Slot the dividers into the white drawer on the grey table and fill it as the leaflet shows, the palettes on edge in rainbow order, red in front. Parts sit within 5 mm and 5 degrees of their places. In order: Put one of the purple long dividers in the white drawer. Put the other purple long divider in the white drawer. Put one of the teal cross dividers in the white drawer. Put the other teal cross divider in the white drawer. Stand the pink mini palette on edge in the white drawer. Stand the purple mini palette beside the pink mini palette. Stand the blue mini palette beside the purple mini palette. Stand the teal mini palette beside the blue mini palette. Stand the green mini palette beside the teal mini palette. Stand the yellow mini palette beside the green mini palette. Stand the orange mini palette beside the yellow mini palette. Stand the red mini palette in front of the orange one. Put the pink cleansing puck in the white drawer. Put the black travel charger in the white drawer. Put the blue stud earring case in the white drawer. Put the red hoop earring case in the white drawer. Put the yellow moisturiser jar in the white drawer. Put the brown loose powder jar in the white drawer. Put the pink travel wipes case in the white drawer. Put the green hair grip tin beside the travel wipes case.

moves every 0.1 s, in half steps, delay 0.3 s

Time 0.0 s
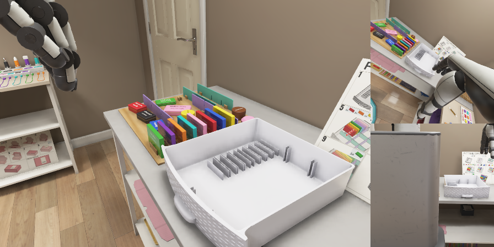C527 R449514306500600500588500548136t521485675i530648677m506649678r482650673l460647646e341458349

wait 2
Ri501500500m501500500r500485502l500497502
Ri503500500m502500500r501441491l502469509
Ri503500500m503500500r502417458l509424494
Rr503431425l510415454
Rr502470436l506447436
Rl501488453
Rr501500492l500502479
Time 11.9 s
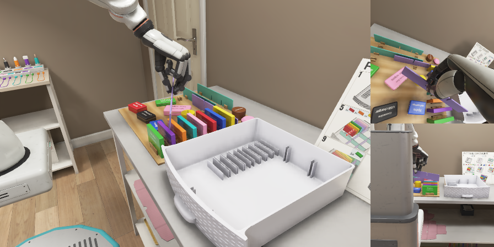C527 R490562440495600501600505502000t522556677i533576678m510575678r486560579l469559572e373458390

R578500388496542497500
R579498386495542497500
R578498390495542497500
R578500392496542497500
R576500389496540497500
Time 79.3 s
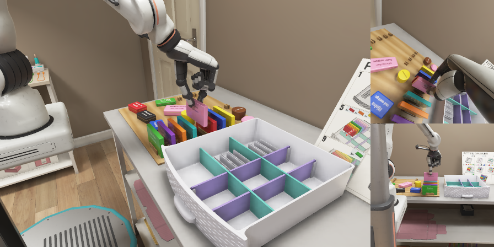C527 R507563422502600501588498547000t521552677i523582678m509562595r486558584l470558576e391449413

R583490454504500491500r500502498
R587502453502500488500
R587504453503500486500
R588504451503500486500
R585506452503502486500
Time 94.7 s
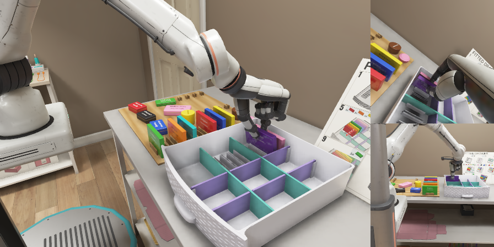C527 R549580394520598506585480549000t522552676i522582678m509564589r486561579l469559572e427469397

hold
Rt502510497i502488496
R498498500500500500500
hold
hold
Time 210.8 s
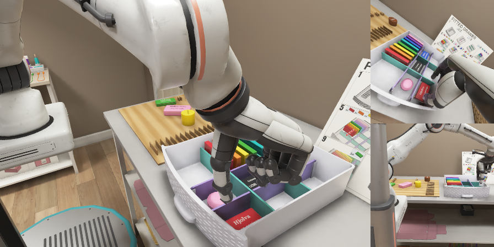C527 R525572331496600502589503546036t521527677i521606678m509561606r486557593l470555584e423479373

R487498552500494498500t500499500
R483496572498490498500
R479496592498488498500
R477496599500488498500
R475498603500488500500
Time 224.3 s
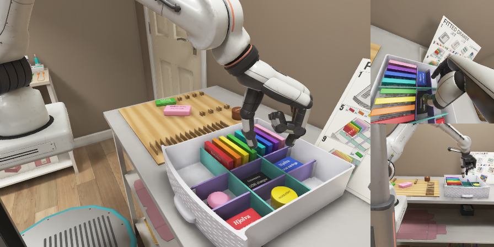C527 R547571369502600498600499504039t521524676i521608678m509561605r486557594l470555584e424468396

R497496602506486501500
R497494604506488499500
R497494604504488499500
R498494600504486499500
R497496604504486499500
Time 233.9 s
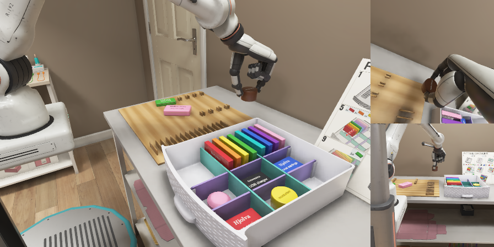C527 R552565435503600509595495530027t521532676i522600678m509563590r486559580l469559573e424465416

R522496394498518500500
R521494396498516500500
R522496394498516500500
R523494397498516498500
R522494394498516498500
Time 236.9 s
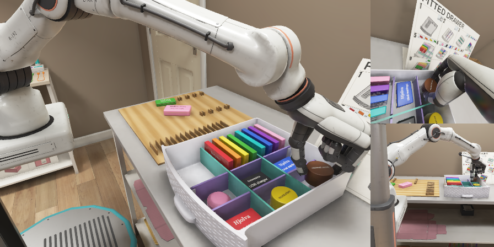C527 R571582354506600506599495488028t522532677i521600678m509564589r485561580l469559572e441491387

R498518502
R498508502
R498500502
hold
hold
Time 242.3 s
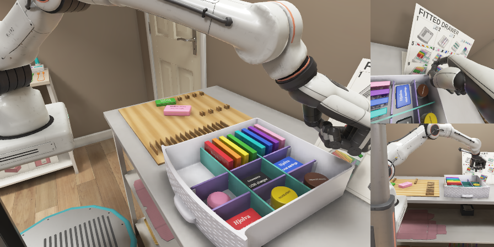C527 R570573354506600506599495488000t547611634i541656673m508557592r486552586l469553579e439488388

R440496494488492526500r500501499l500501499
R436500493488492528500r500501499
R450508496491494523500
R474518499495496513500
R490520500
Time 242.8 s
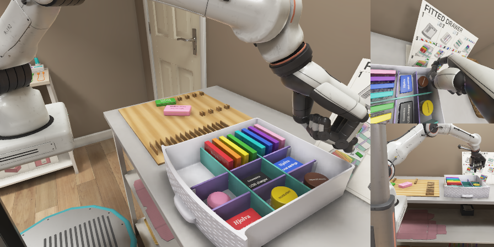C527 R562570353495600501600505492000t546611634i541656673m508557590r486553584l469553577e437485389

hold
hold
hold
hold
R498498502
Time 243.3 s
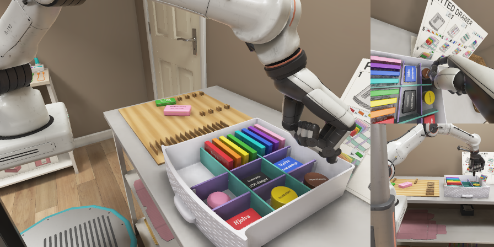C527 R555574352484599497599516494000t546611634i541656673m508557590r486554583l469553577e437485389

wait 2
R498488502
R497482505
R502496519
R508520532
R505540526
R500548512
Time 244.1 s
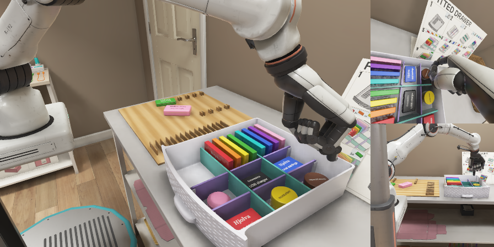C527 R555572353484599497599516494000t546611634i541656673m508557590r486554583l469553577e437484389

R498542502502500500500
R498526502
R498514502
R498510502i500501499
R498506500
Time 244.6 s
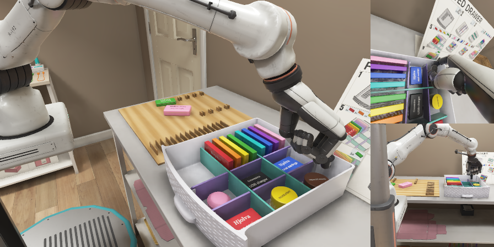C527 R556582357483599497598517494000t546611634i541655673m508557590r486554583l469553577e440487391

hold
hold
Ri500502499
hold
hold
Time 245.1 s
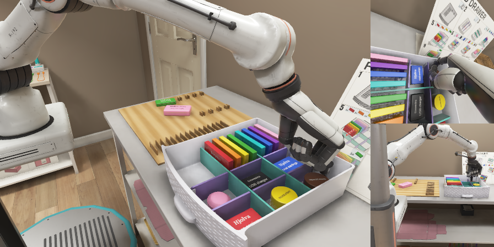C527 R556585357483599497598517494000t546611634i540655672m508557590r486554583l469553577e440488390

R498496502
R496496499
R495496497
R493498496i501502500
R492498498
Ri500499501
hold
R498498500
hold
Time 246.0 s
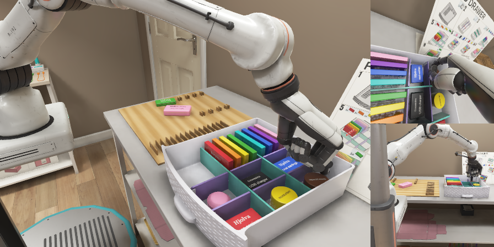C527 R555585357483599497598516494000t546611634i541658672m508557590r486554583l469553577e440487390

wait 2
R498494502
R498488502
R498474502
R498464500
R497452493
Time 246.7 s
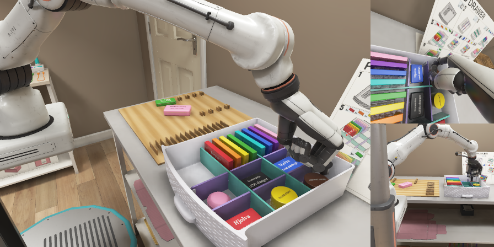C527 R555585356483599497598516494000t546611634i541656672m508557590r486554583l469553577e440487390

R495450487
R494466480
R496488481
R497500487
hold
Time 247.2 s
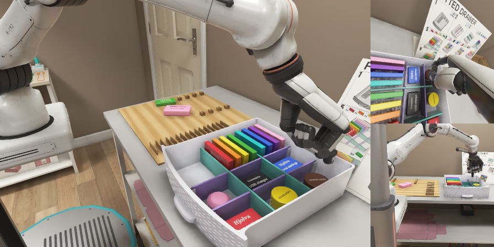C527 R555575355484599497599516494000t546611634i541656673m508557590r486554583l469553577e438485390

hold
hold
hold
hold
hold
Rt500498503i499499500
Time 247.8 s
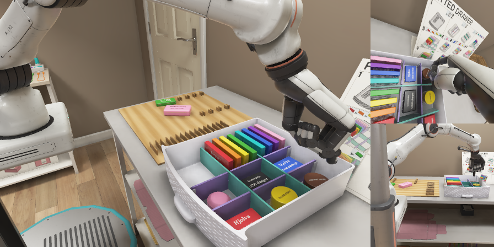C527 R555574352483599497598516494000t546611634i541656673m508557590r486554583l469553577e438485389

Rt498479522i494498502m500501503r500500501
Rt491438543i488496503m501502507r500500502l500500502
Rt482402539i486494503m501504512r500501505l501501504
Rt482409519i489494502m501502509r500503508
Rt484435499i493496501m500503507l501502506
Rt491468494m500502504r500502504l500501504
Rt495485496i498499500r500501502l501500502
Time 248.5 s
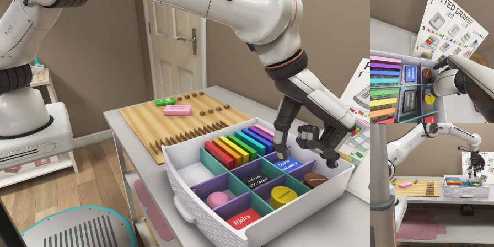C527 R555574352483599497598516494052t534532680i527651676m509560600r486554587l469554580e438485389

Rr500501502l501500501
hold
hold
R498494502t500502501i500497501
R495486503t500512502i500487502
R492476509500496500500t500517502i500482502
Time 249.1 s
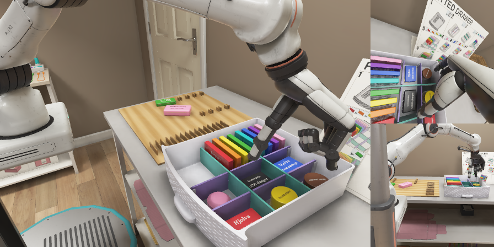C527 R555574352483599497598516494100t521484675i521648676m509562606r486557594l470555585e438485389

R479478530500488498500i500486500
R466486556500480498500t500509500i500489500
R451492580502472498500t500509500i500489500
R441496596505468497500t500510499i500487500
R435498607505464497500t500509500i500489500
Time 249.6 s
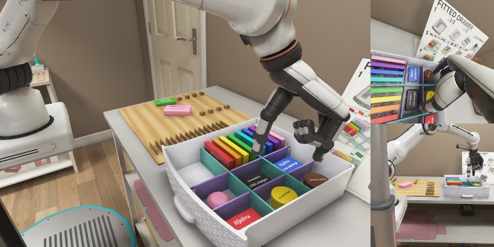C527 R552571357484599497599516501073t521501677i522629678m509562606r486557594l470555585e436482390

R433498607507462497500t500509500i500488500
R432498611506460499500t500510500i500488500
R433498609506462499500t500509500i500488500
R435498609506462499500t500510500i500495500
R432498611506462499500t500510500i500496500
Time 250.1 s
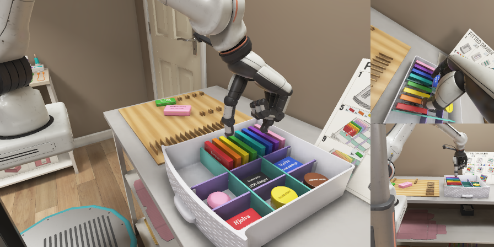C527 R536570384490599495594512533049t521516677i522610678m509562606r486557594l470555585e423466399

R434498611508462500500t500504500i500499500
R432500611508460500500t500502499i500493499m500500499r499500499l500501499
R433500609506460499500t500502500i500498500m500500501r499500500
R435498609506462499500t500503500i500498500m499500500
R435498609508462500500t500509499i500494499m500500497r500500498l500500498
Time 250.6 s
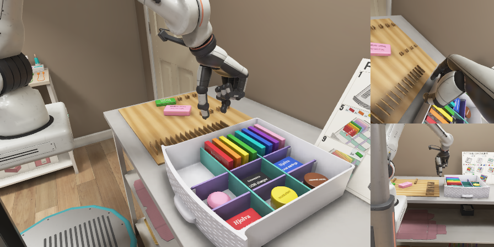C527 R519570414494600495576508565032t521528677i522602678m509562605r486557594l470555585e411457408

R435498607508462500500t500503500i499501500m500501500r500500501l500500501
R435498609506462499500m500500501r500500501
R435498609507462497500
R435500607507462497500m500500501
R441502598506464499500
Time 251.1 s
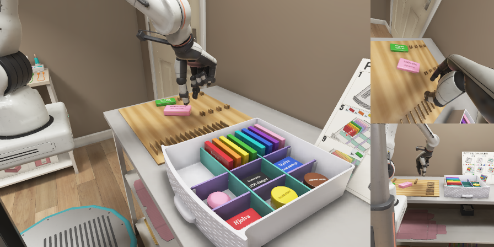C527 R502570444498600497547503588025t521534676i522598678m509562604r486557593l469556584e403453415

R454516576506472501500
R469530553506480501500
R484534527
R496526507
R500516500
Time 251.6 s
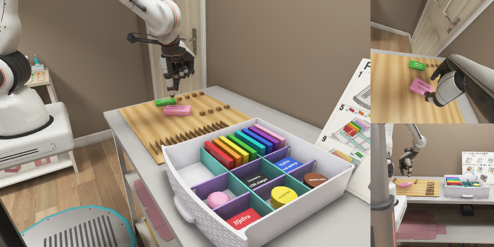C527 R487573470501600500518500598027t521533677i521600678m509562605r486557594l469556585e400451421

hold
R498498498
hold
hold
hold
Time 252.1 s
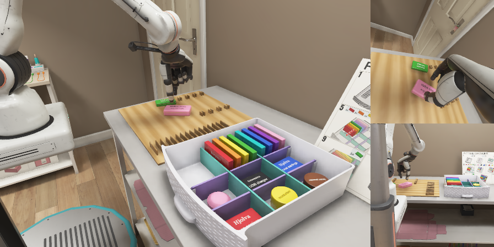C527 R486578472501600502516498599027t521533677i521600678m509562605r486557594l469556585e404453423

hold
hold
hold
R500500498
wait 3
R498512500
R498526502
R498538502498500500500
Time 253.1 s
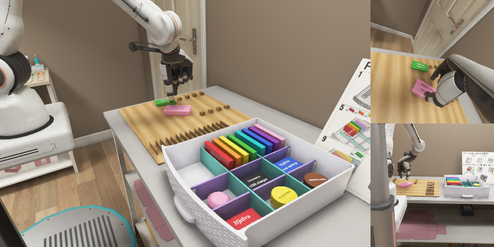C527 R486578472501600502516498599027t521533677i521600678m509562605r486557594l469556585e404453423

R500542502
R500536502
R498526500
R498512498
hold
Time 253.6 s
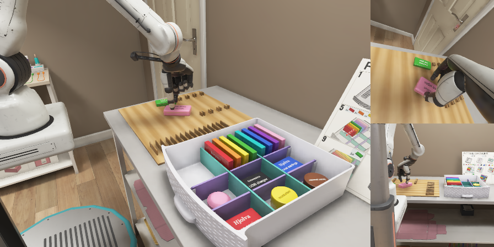C527 R486587473500600501515499599027t521533677i521600678m509562605r486557594l469556585e408455424

hold
Rt500499500i500499500
hold
hold
R498502498
Rt500499501
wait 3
R498502498
R498500498
Rt500498500i499498499
hold
hold
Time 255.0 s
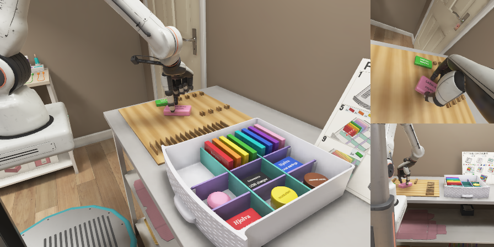C527 R486589473501600501516499599027t521533677i521601678m509562606r486557594l469556585e410456424

Ri500499500
Ri500498500
Rt500501500i500496501
hold
Ri500495500
Ri500492499
hold
Ri500492500
Ri501492500
Ri501491499
Ri501489499
Ri501489499
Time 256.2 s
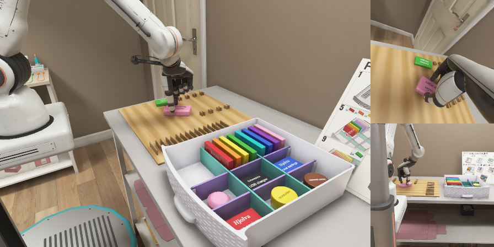C527 R486589473501600501516499599027t521531677i521597679m509562605r486557594l469556585e410456424

Ri501489499
Ri501490499
Rt501507499i502491498m500500499r500500499l501500499
Rt501513498i502487496m500500495r500500496l501500496
Rt502517497i503483494
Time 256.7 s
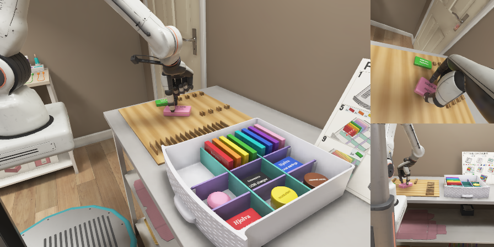C527 R486588473501600501516498599023t521531677i521588679m509562606r486557594l469556585e410456424

Rt501517497m500500495r500500496l501501496
Rm500500496r500500496l501501496
Rm500500496r500500496
Rm500500496r500501496l500501497
Rm500500496r500501496l500501497
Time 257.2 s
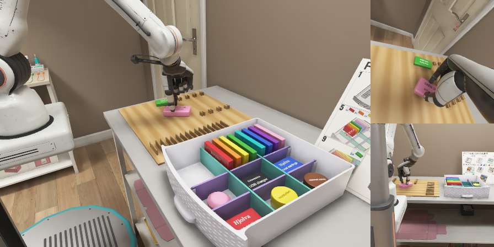C527 R486588473501600501516499599021t521532677i522586679m509562601r486557590l470556581e410456424

R496504497m500500496r500501496l500501497
R496492497m500500496r500501496l500501497
R496474497m500500496l500501497
R499442494m500501496r499502498
R501418486500504500500
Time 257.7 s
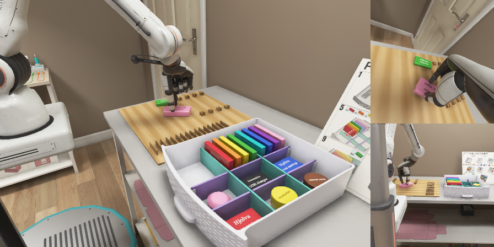C527 R486588473501600501516499599021t521532677i522586679m509563594r486558583l469558575e409456424

R506408462500510500500
R509416437500516500500i502484494r500502499
R512438415500522502500
R514454401500526502500
R518462393500526502500
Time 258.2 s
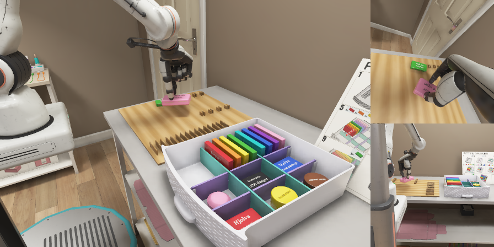C527 R486573469501600501519499598021t521532677i523586679m509564589r485560580l469559573e399451421

R516464393498526502500
R516466391498528500500
R516464393498528500500
R518466395498526502500
R518466395496526501500
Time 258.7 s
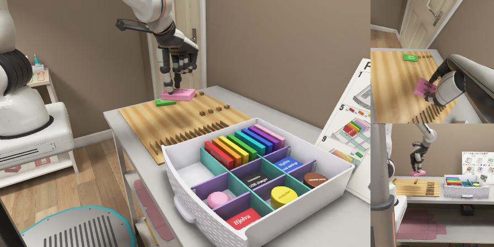C527 R490560442501600502541498591022t521532677i522586679m509564589r486561580l469559572e389448415

R516466393496528501500
R516466393498528500500
R518474393498528500500
R518484391498528502500
R517504389496528501500
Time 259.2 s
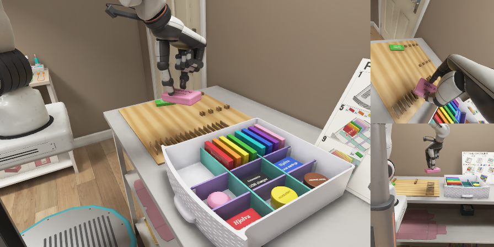C527 R495550413501600501563498577022t521532677i522586678m509564589r486561580l469559572e386447411

R515526397496526499500
R514552411498524500500
R513574427498520500500
R511592449496514499500
R505600468496508499500
